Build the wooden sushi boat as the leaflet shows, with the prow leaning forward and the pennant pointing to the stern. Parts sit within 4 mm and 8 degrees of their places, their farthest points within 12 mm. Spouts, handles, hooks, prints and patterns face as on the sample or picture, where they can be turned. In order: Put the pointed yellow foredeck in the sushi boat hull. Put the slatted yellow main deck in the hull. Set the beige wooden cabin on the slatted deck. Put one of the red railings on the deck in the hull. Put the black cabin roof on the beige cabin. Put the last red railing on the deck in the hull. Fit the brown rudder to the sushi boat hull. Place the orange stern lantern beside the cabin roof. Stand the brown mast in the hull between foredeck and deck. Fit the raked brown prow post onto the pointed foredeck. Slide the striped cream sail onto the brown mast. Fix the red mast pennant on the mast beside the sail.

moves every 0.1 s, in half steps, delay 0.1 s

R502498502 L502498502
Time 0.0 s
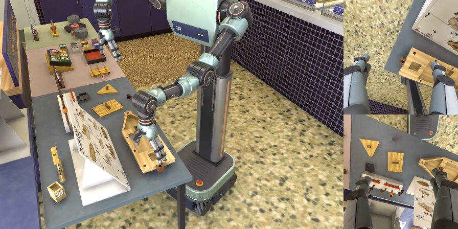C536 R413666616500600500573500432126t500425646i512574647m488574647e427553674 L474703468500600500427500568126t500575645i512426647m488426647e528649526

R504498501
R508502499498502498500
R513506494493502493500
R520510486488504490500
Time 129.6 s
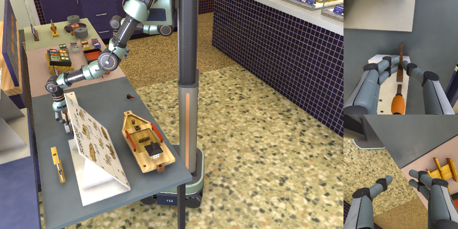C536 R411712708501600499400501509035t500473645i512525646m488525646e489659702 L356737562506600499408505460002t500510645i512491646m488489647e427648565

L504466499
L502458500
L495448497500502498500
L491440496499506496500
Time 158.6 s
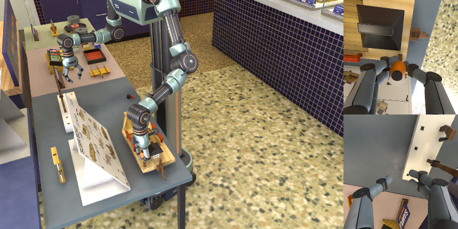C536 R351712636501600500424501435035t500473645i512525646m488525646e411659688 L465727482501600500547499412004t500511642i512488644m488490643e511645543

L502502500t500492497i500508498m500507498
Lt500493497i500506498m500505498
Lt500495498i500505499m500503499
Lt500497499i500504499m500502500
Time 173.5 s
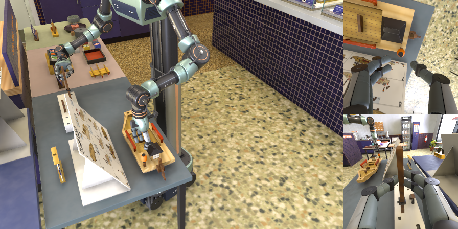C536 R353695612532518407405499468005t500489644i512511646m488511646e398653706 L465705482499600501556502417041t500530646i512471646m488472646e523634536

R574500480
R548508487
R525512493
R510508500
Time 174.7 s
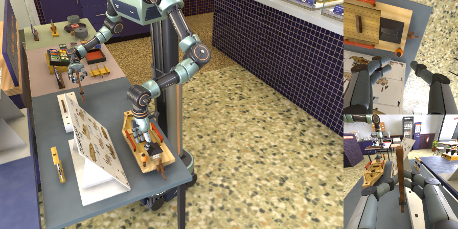C536 R370697605532517407406500467005t500489644i512511646m488511646e411655701 L469704480499600500556501417041t500530646i512471646m488472646e528635532

B492551500
B491559500
B490564500
B490566501
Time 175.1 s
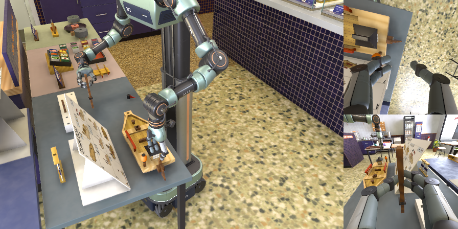C536 R389697587532518407406499467005t500489644i512511646m488511646e429655685 L488705462499600501556502417041t500530646i512471646m488472646e546634516

R499498504 B489567501
B489565500
B490561500
B492553500
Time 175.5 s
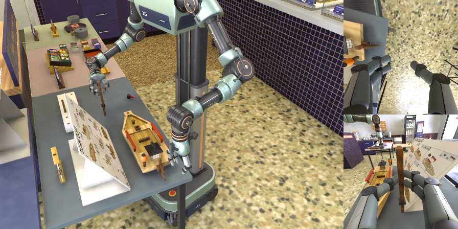C536 R410697569532518407406499467005t500489644i512511646m488511646e449655667 L509705444498600501556502417041t500530646i512471646m488472646e566635498

B493545500
B495534500
B496523500
B498511500
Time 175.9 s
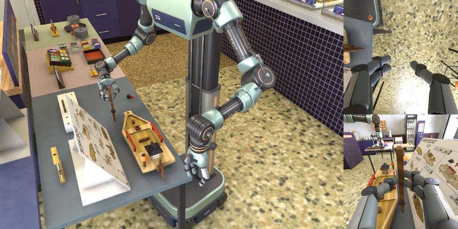C536 R422697558532518407406499467005t500489644i512511646m488511646e461655656 L520705433498600501556502417041t500530646i512471646m488472646e578635487

hold
hold
hold
hold
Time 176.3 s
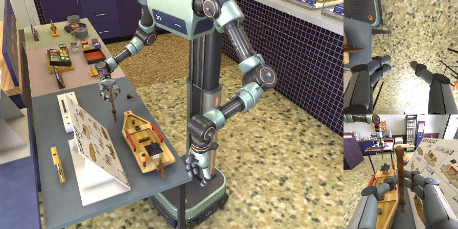C536 R421697559532518407406499467005t500489644i512511646m488511646e461655656 L520705434499600501556502417041t500530646i512471646m488472646e578635487

hold
hold
hold
hold
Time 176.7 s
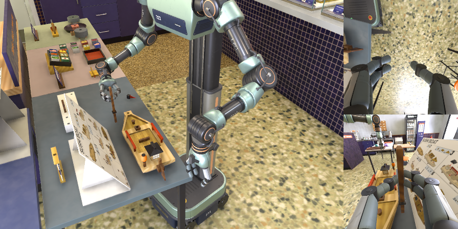C536 R422697558532518407406499467005t500489644i512511646m488511646e461655656 L521705433498600501556502417041t500530646i512471646m488472646e578635487

hold
R508498501
R522496496
R543492492
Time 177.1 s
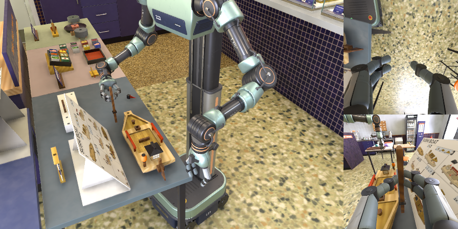C536 R423697558532518407406499467005t500489644i512511646m488511646e463655656 L520705433499600501556502417041t500530646i512471646m488472646e578635487

R563488486
R584488480498498500500
R592490479
R588496480
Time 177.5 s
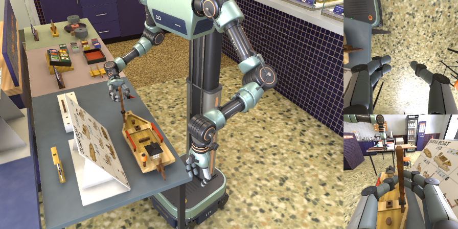C536 R439695554533518407406499466005t500489644i512511646m488511646e476655655 L521705433499600501556502417041t500530646i512471646m488472646e578635487

R574500484500498500500
R549506489
R526510495
R511508502500498498500
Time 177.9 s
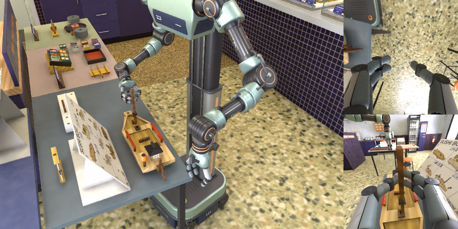C536 R450696551533518407406499466005t500489644i512511646m488511646e486654652 L521705433498600501556502417041t500530646i512471646m488472646e578635487

R503502504
hold
hold
hold
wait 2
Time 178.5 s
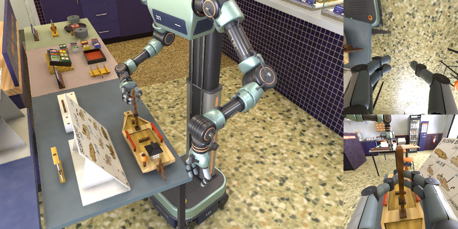C536 R450696551534517408406500465005t500489644i512511646m488511646e486655651 L521705433498600501556502417041t500530646i512471646m488472646e578635487

R499500504
hold
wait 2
R500500502
R502504502
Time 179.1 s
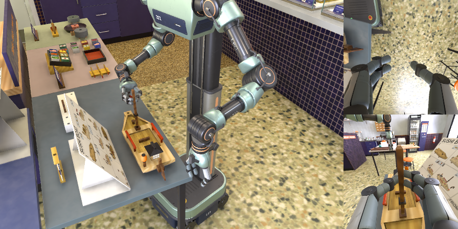C536 R450697551534517408406500465005t500489644i512511646m488511646e486655651 L521705433499600501556502417041t500530646i512471646m488472646e578635487

R502506502498500500500
R502508502
R500510502
R500510502
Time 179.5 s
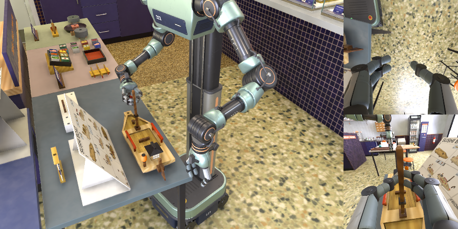C536 R451698551534517408406499465005t500489644i512511646m488511646e486655650 L521705433499600501556502417041t500530646i512471646m488472646e578635487

R500510502
R500508502
R500510502
R501510504
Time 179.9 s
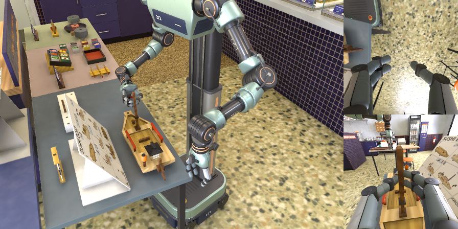C536 R451700550534517408406499465005t500489644i512511646m488511646e485655650 L521705433499600501556502417041t500530646i512471646m488472646e578635487

R501510504
R501510504
R500512502
R500512502
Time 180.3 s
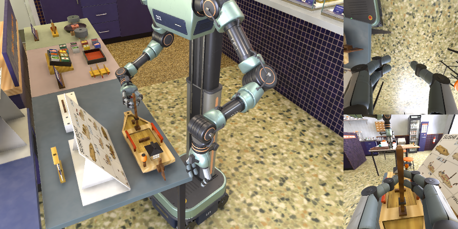C536 R451703551534517408406499465005t500489644i512511646m488511646e485656649 L521705433499600501556502417041t500530646i512471646m488472646e578635487

R500510502
R501510504
R498510502
R498510502
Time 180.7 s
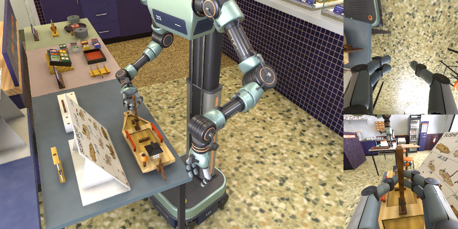C536 R451705551534517408406499465005t500489644i512511646m488511646e484656648 L521705433499600501556502417041t500530646i512471646m488472646e578635487

R500510502
R501510504
R500508502
R500506502
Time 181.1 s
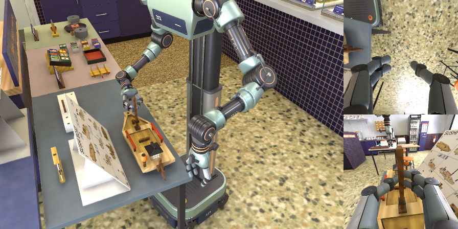C536 R450707551534517408406499465005t500489644i512511646m488511646e483656647 L521705433498600501556502417041t500530646i512471646m488472646e578635487

R501506504
hold
R501506504
Rt500521489i500481491m500483492
hold
R501504504
R501500504
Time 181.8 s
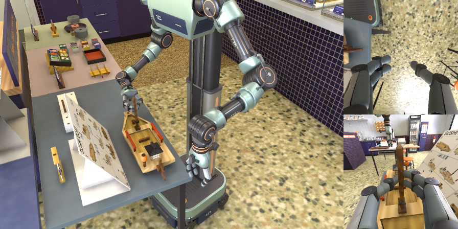C536 R450707550534516407406499465005t500489644i512511646m488511646e483657647 L521705433498600501556502417041t500530646i512471646m488472646e578635487

Rt500511495i500490496m500491496
R501500504t500501500i500499500m500499500
Rt500498500i500501500m500501500
Rt500498500i500503500m500503500
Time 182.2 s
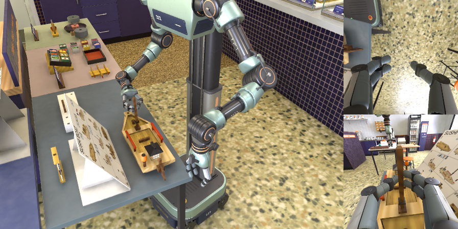C536 R450707551534517408406499465008t500487645i512512647m488512646e483656647 L521705433498600501556502417041t500530646i512471646m488472646e578635487

Rt500497500i500504500m500504500
Rt500492500i500509500m500508500
R500498502t500492500
hold
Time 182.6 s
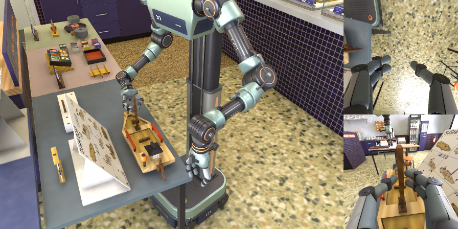C536 R450707551534517408406499465021t500480645i512519647m488519646e483656647 L521705433499600501556502417041t500530646i512471646m488472646e578635487

Rm500503500
hold
Rt500499500
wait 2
R498496511 Lt500491500i500507501m500507501
R494496521 Lt500488500i500511501m500511501
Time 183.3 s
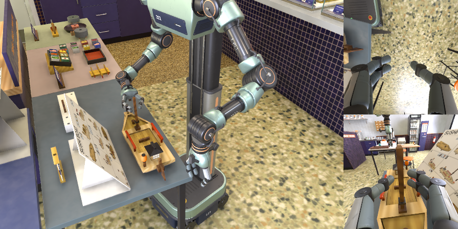C536 R450707551534517408406499465027t500477645i512522647m488522646e483656648 L521705433499600501556502417041t500529646i512471646m488472646e578635487

R490494534 Lt500488500i500511500m500511500
R487492539500500502500 Lt500488500i500513500m500513500
R485486539505500503500 Lt500496499i500503499m500504499
R484484534513500506500 Lt500489496i500509497m500509497
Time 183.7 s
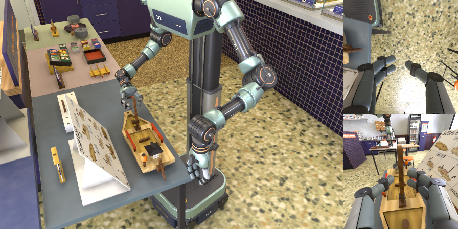C536 R448706557534518408406499465027t500477645i512522647m488522646e481655655 L521705433499600501556502417014t500515646i512484647m488485647e578635487

R470484526522500508500 Lt500499500i500502500m500502500
R453484523531500513500t500498500i500502500m500502500 Lt500491497i500507498m500507498
R429488525533500514500 Lt500502502i500500501m500500501
R414494532531500513500 Lt500498499i500502499m500502499
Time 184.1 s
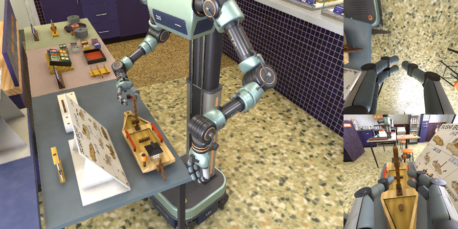C536 R441703562532536413406498465029t500476645i512523647m488522646e475652662 L521705433498600501556502417002t500509644i512489645m488490645e578635487

R401500537529500513500 Lt500492497i500507498m500506498
R399504537529500513500 Lt500500501i500499500m500499500
R401506535531500515500 Lt500497499i500502500m500503500
R403506534535500516500 Lt500507503i500497502m500497502
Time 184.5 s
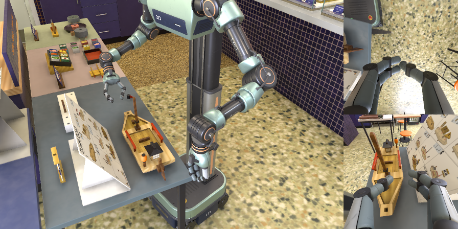C536 R420704570529557423407498464031t500475645i512524647m488523646e458650666 L520705433499600501556502417000t500506643i512492645m488492645e578635487

R403504534537500515500
R401504537538500517500
R403506536538500517500
R403506534538500517500
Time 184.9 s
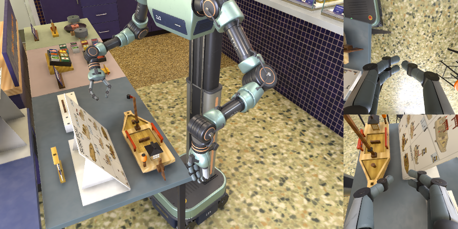C536 R399706577521578441407497463031t500475645i512524647m488523646e445648662 L520705433499600501556502417004t500511645i512490646m488490646e578635487

R403506534538500517500
R403508534538500517500
R401508535538500517500
R401506535538500517500
